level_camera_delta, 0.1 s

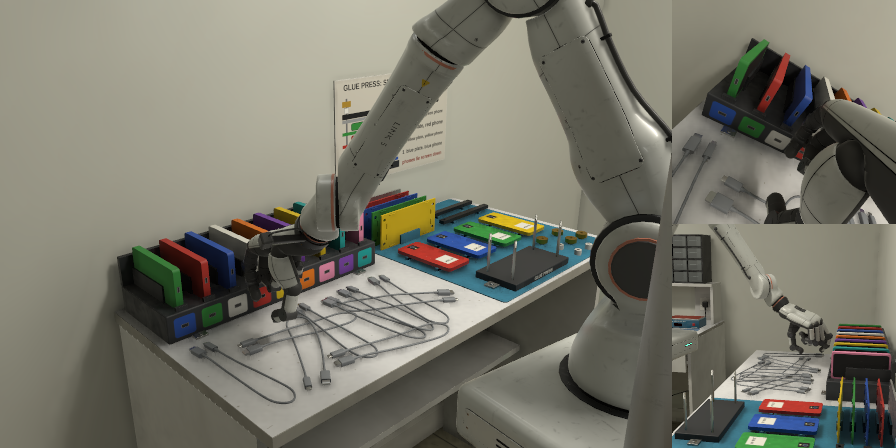R -134 525 1023, -16 99 5, -57 -13 81, 35, tips 22 28 162, 22 106 163, 9 62 106, -14 57 94, -30 56 85. Base. Camera 572, -1 34 94, 100 2 0

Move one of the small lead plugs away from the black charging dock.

R486512490500503500500t500500500i500500500m500499500r500500501l500500500 B500500500
